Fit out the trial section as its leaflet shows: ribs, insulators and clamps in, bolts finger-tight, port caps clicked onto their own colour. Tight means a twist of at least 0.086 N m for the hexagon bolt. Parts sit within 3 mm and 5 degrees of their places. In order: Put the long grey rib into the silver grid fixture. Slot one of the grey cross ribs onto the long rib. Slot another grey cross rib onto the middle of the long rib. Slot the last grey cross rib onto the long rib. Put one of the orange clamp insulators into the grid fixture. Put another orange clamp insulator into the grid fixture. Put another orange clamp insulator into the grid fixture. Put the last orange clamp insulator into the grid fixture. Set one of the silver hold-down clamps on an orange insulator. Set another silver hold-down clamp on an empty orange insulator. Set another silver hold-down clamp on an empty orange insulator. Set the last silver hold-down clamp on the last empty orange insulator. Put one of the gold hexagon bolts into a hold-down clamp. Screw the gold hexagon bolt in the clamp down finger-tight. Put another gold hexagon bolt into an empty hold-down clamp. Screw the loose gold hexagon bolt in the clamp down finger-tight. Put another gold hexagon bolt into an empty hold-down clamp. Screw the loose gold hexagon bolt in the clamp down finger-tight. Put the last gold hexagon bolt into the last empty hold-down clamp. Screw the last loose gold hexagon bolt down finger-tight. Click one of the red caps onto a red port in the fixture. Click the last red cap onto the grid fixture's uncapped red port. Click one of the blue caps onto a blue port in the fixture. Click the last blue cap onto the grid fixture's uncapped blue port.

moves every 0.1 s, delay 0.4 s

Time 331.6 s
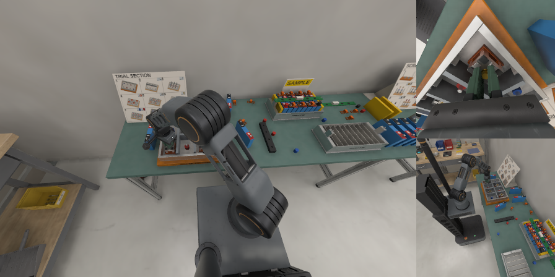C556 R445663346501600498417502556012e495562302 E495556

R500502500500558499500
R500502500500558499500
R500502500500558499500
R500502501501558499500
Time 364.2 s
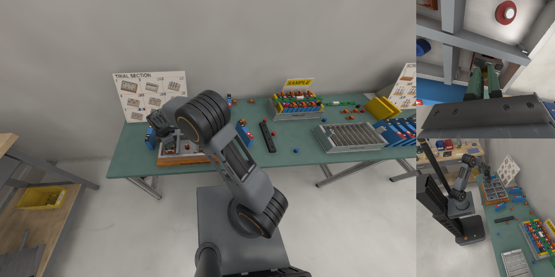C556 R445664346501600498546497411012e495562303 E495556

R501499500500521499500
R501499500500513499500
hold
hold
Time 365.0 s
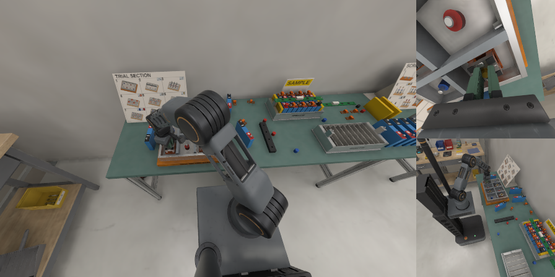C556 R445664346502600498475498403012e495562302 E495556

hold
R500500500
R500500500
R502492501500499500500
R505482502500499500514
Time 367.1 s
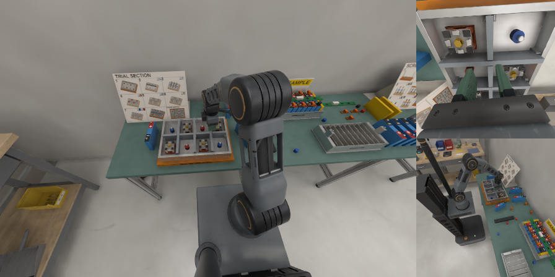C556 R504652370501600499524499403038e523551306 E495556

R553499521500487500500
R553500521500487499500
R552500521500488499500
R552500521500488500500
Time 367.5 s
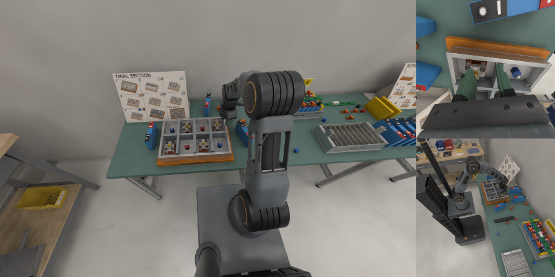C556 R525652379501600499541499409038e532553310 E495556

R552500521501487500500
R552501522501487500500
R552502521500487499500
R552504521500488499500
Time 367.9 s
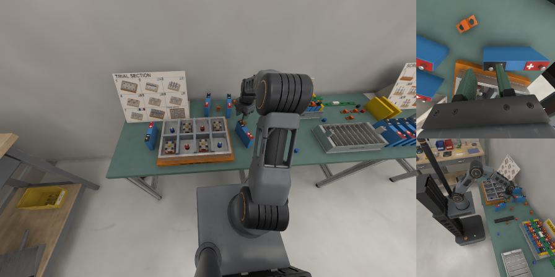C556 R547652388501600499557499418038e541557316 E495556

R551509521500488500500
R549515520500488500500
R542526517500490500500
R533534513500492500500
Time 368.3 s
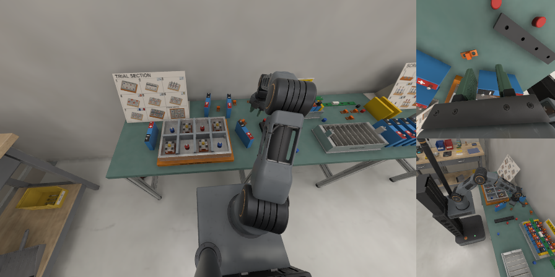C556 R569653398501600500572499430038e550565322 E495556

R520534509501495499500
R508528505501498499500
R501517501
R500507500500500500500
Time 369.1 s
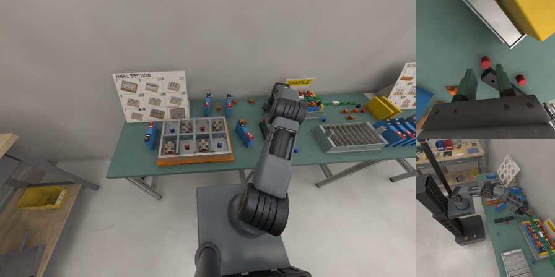C556 R592671407500600500584500445038e564590333 E495556

R497523499
R499523500
R500520500
R500515500
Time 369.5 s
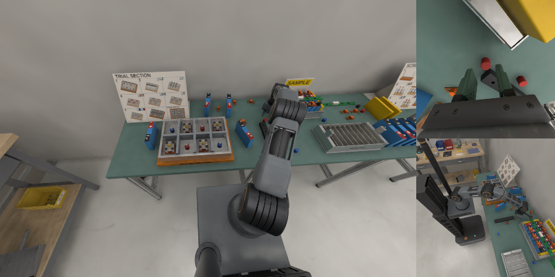C556 R592673407500600500584500445038e564590334 E495556

R500507500
hold
hold
R500500500501500500462
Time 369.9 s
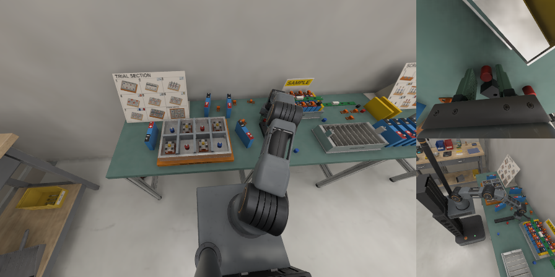C556 R591682407500600500584500445038e564595335 E495556

hold
R500500500500500500500
hold
hold
hold
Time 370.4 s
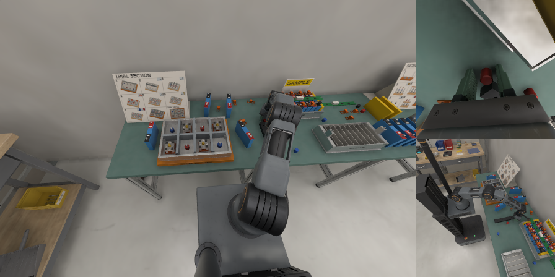C556 R591683407500600500584500445038e565596335 E495556

hold
hold
hold
hold
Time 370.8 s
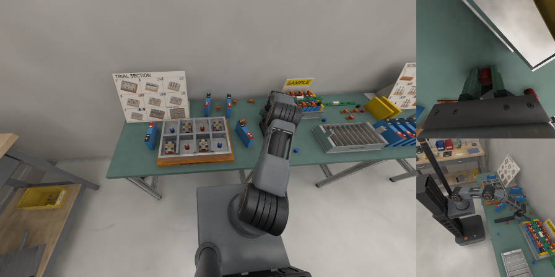C556 R591683407500600500584500445022e565596335 E495556

R500489500
R500477500
R500462499
R497453498
R487450497500497500500
R474455494500494500500
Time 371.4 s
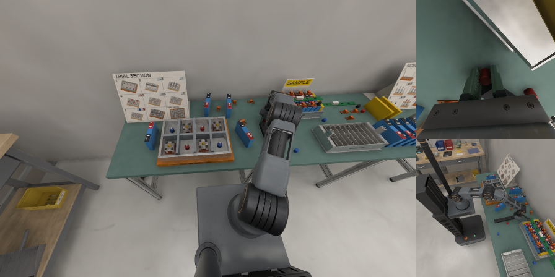C556 R591682407500600500584500445021e564595335 E495556

R461465491500492500500
R452477489499490500500
R448487488499488500500
R446493487499488500500
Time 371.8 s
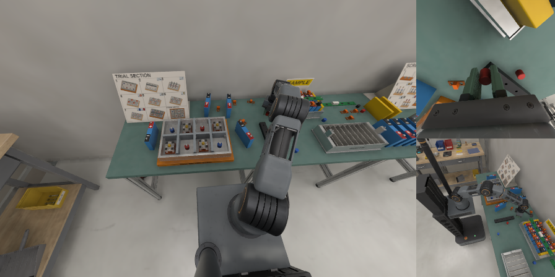C556 R589664406500600501585500447021e562584331 E495556

R445496486500488500500
R445499487500488501500
R445500488500488501500
R445500488500488500500
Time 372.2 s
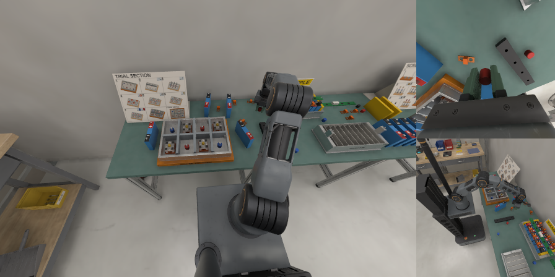C556 R571652402501600501591500459021e552569325 E495556

R445500487500488500500
R445500487500488500500
R445500487500488500500
R445500487500488501500
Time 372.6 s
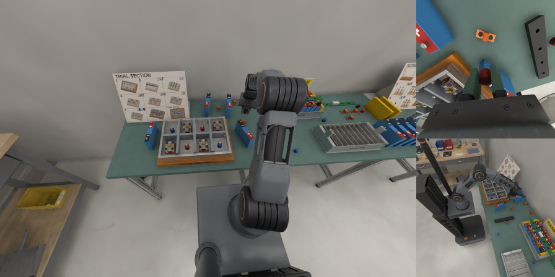C556 R548652396500600501597500476021e542562321 E495556

R445502487500488501500
R446504487499488500500
R446507487500489500500
R449510488500489501500
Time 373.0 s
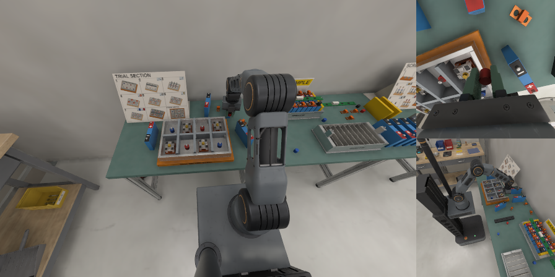C556 R525652390501600501600499493021e532558317 E495556

R459514490500491501500
R471516494500493500500
R483517496
R491515498500498501500
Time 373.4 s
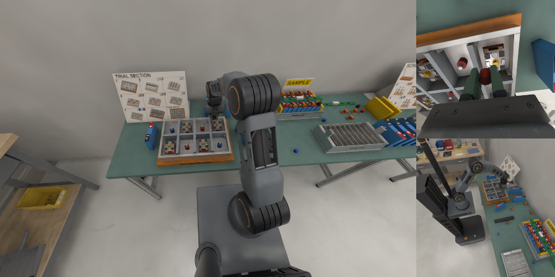C556 R502653384501600501599499510021e523558315 E495556

R497510499
R500504500500500500500
hold
hold
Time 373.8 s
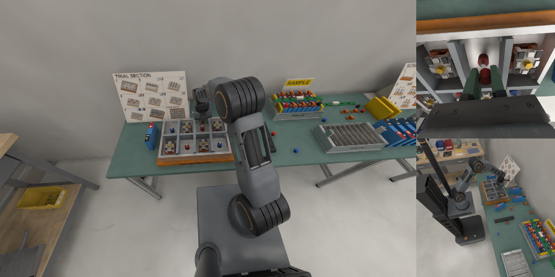C556 R489659381501600501598499520021e516561316 E495556

hold
R500501500
R500502500
R501504500
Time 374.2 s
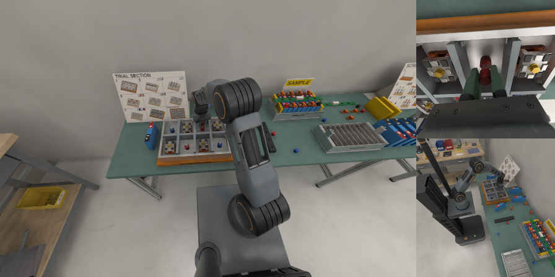C556 R488662381500600501598499521021e515562317 E495556

R501505500
R500506499
R500506499
R500506500
R500506500
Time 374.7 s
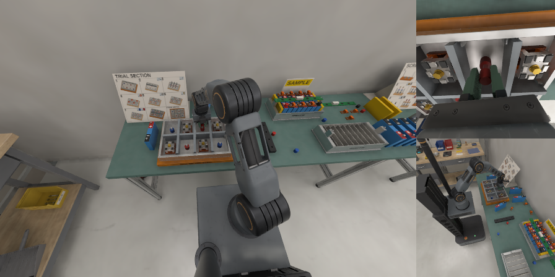C556 R488663381500600501598499521021e515563317 E495556

R500506500
R500505500
R500505500
R500506500
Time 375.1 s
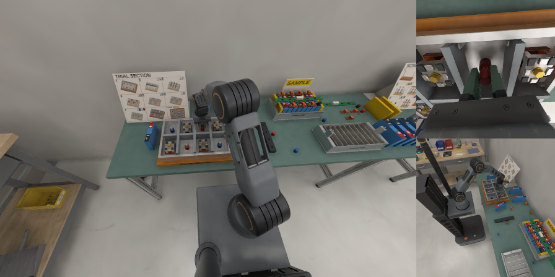C556 R488666381500600501598499521021e515564318 E495556

R500506500
R500508500
hold
R500500500
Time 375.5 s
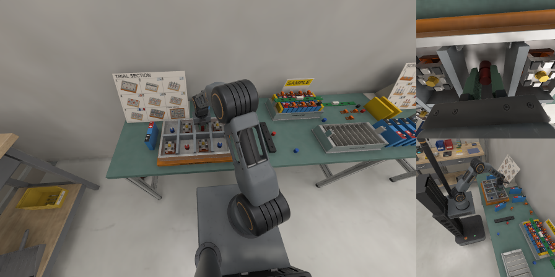C556 R488668381500600501598499521021e514565319 E495556

hold
hold
hold
hold
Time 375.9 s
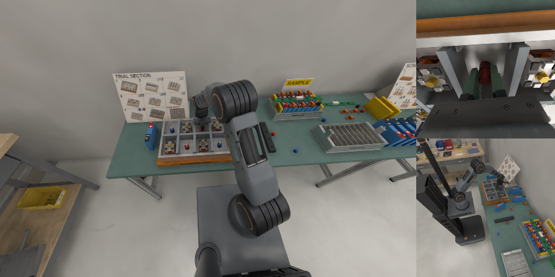C556 R488668381500600501598500521021e514565320 E495556

hold
R500499500
R500498500
hold
hold
hold
R500500500
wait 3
R500500500500500500511
hold
hold
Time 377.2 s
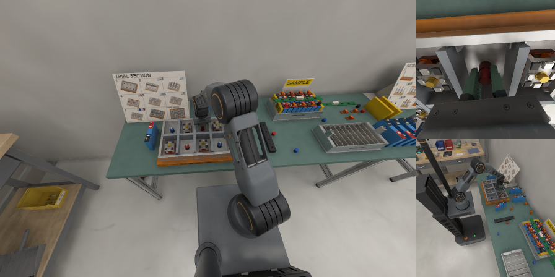C556 R488668381500600501598500521021e514565319 E495556

hold
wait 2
R501495500
R502484499
R509474499500497500506
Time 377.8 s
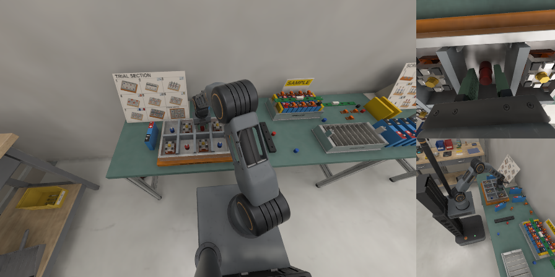C556 R488668381500600501598500521032e514565319 E495556

R524468499500492500500
R539471500499487500500
R550479499499484500500
R555488499500482500500
R558494499500481499500
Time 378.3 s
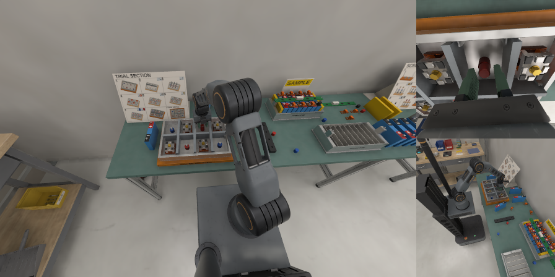C556 R489662381500600501597500522032e516562317 E495556

R559497499500481499500
R558499498499481499500
R558500498500481499500
R558501498500481499500
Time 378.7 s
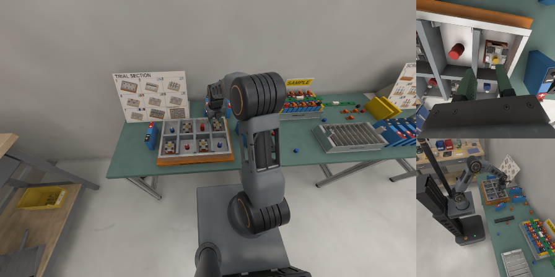C556 R509653380499600501590500543038e526555312 E495556

R559500499500481499500
R559500499500480499500
R558500499500480499500
R558500499499481499500
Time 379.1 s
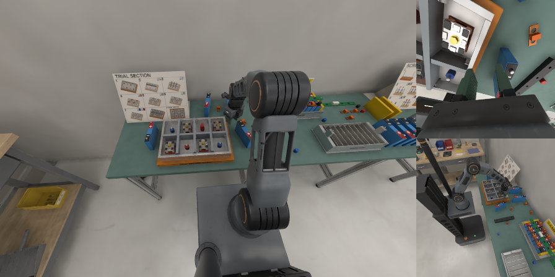C556 R533652380500600501575500566038e536553311 E495556

R558501499499481499500
R559502499500481500500
R558506498500481500500
R557511499500481499500
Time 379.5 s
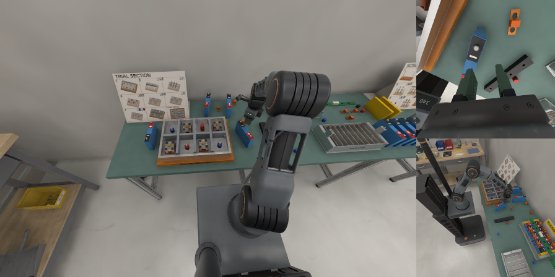C556 R557652380500600501553500585038e546554311 E495556

R552519499500483499500
R543530499500486499500
R531536500500490499500
R517533501500494499500
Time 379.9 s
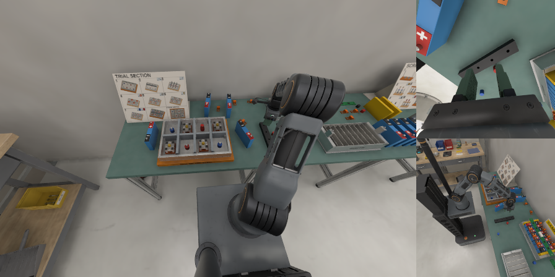C556 R582653380499600500528500596038e557558313 E495556

R506524501
R501512500
hold
hold
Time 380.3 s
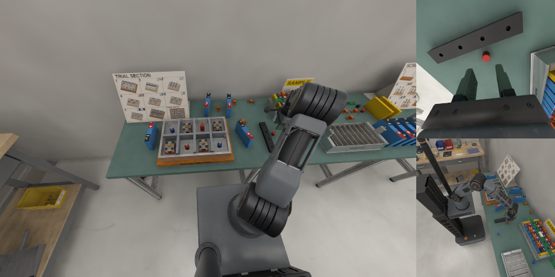C556 R600664379500600500507500600038e567567318 E495556

hold
R499509500
R499517500
R499523500
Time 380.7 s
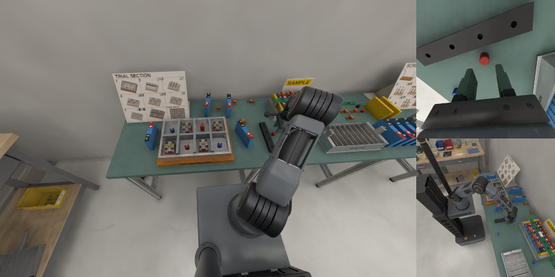C556 R602671379500600500505500600038e569570320 E495556

R500522500
R500520499
R500514500
R500507500
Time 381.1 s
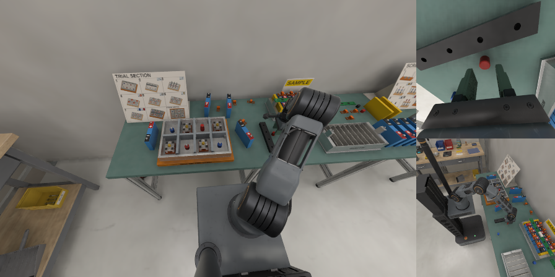C556 R602675379500600500506500600038e569572321 E495556

hold
hold
R500500500500500500462
hold
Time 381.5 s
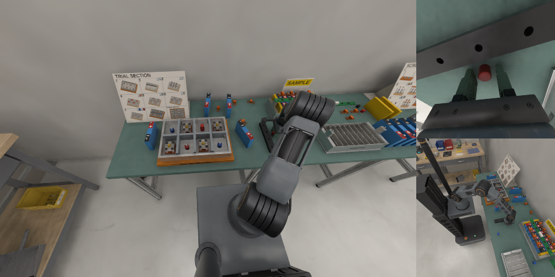C556 R602683379500600500506500600038e571577323 E495556

hold
hold
hold
hold
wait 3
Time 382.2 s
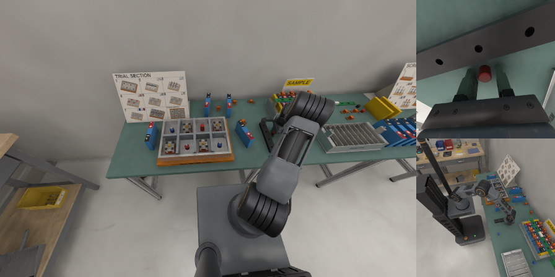C556 R602683379500600500506500600031e571577323 E495556

hold
R500489500
R500476500
R499460500
R496452499
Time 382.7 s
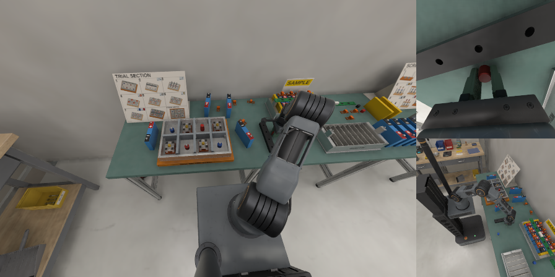C556 R602683379500600500506500600021e571577323 E495556

R484451496500499500500
R470456493500498500500
R457467491500497500500
R450478489500497501500
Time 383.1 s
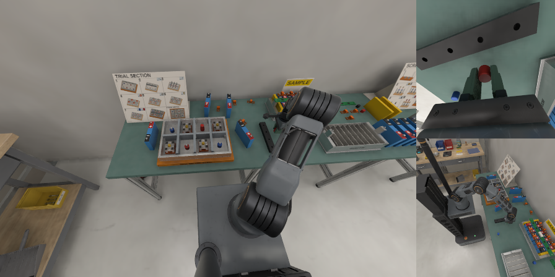C556 R601671379500600500506500600021e569572320 E495556

R446488488499497501500
R444494488499497501500
R443498487499497500500
R442499487500497500500
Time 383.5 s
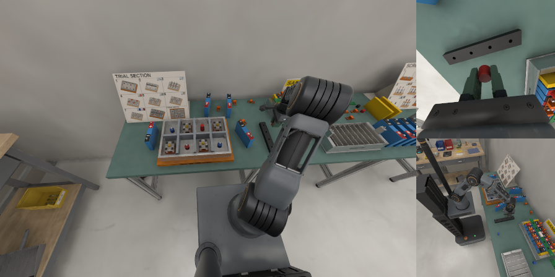C556 R588654376501600501503499600021e560559312 E495556

R443500487500496501500
R443501488500496501500
R443501488500497501500
R442500487500497500500
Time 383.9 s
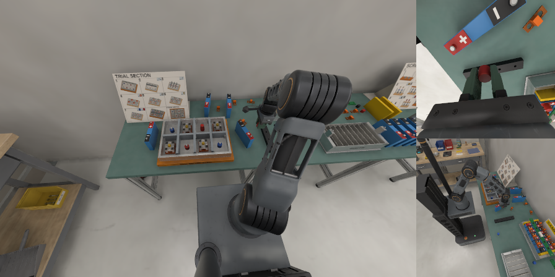C556 R565652370501600500498500600021e549551306 E495556

R442500487500497500500
R443501488500497501500
R443501488499496501500
R442501487499496501500
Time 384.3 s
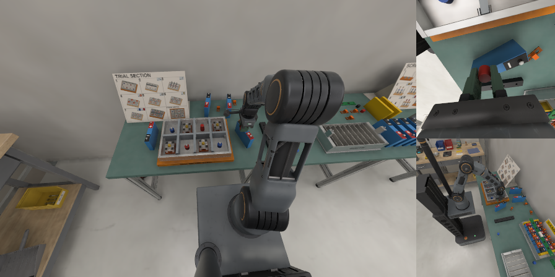C556 R541652365501600500494500600021e540547301 E495556

R442500487500497501500
R443501488500497501500
R443502488500497501500
R443504488500497500500
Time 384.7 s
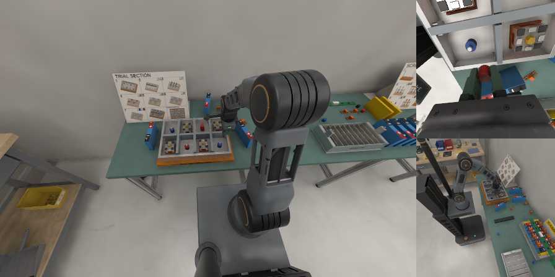C556 R517652359501600500488500599021e531545297 E495556

R443507487500497500500
R445510488500496501500
R455514490
R467517493500498501500
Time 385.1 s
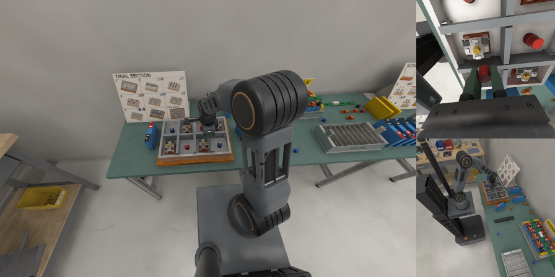C556 R494652353501600500484500599021e523546296 E495556

R480518496
R490516499
R496510500
hold
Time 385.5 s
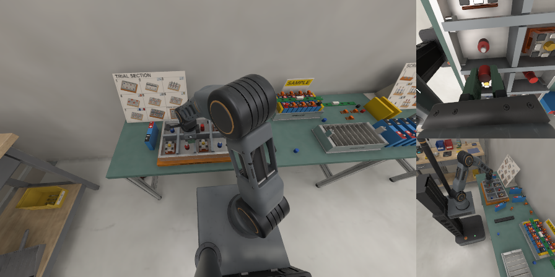C556 R474657348501600500480500598021e513550298 E495556

hold
hold
hold
R501502501499500500500
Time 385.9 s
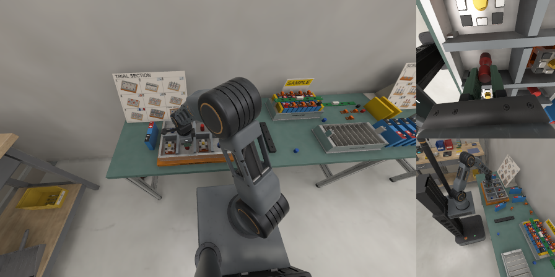C556 R469662348500600500479500598021e508553300 E495556

R501504502
R501505501
R500505500
R500506500
R500506500
R500506500
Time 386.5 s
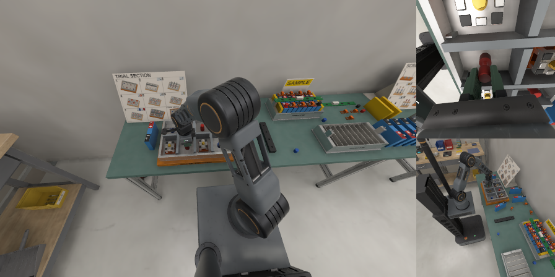C556 R470663348500600499479501598021e508554301 E495556

R500506500
R500506500
R500506500
R501505500
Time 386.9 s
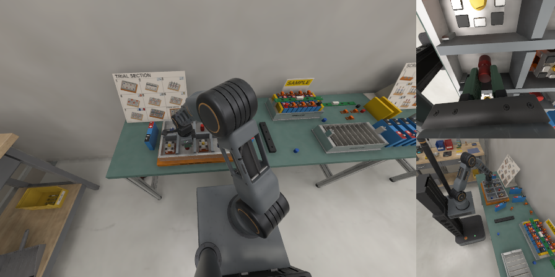C556 R470665348500600499479501598021e507555302 E495556

R500505500
R500508500
R500508500
R500500500
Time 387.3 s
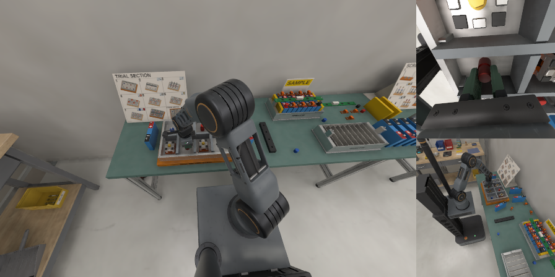C556 R470668348500600499479501598021e506556304 E495556

hold
hold
hold
hold
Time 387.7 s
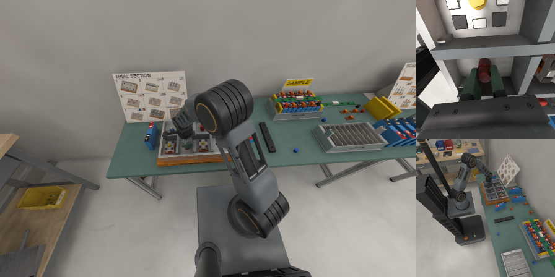C556 R469668348500600500479500598021e506556304 E495556

hold
R500499500
R500498500
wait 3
R500500500
hold
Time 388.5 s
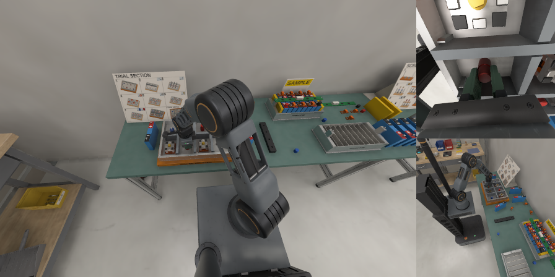C556 R470668348500600500480500598021e506556304 E495556

hold
hold
R500500500500500500511
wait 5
R501496500
R502485500
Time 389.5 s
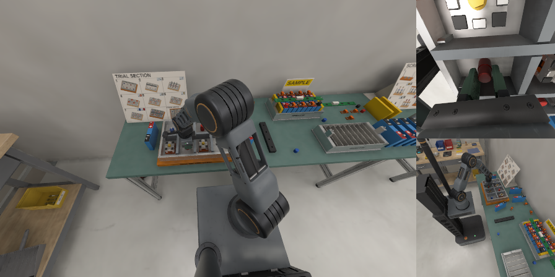C556 R470668348500600500480500598031e506556304 E495556

R509475500500500500506
R523470500
R536472500
R547479500
R552488499
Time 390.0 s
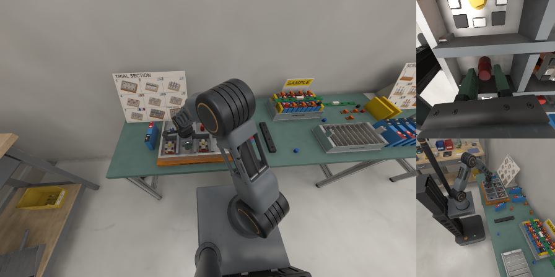C556 R470666348500600500480500598032e507555302 E495556

R555494500
R556496500
R556498500
R557500500
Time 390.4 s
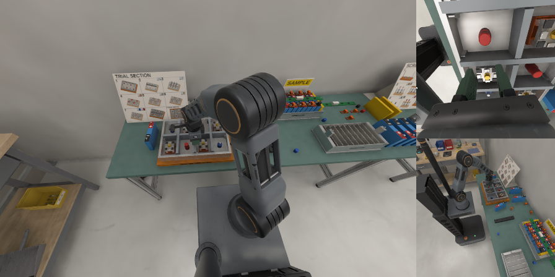C556 R483654348500600500479500598038e517547296 E495556

R557501500
R556500500
R556500499
R557500500
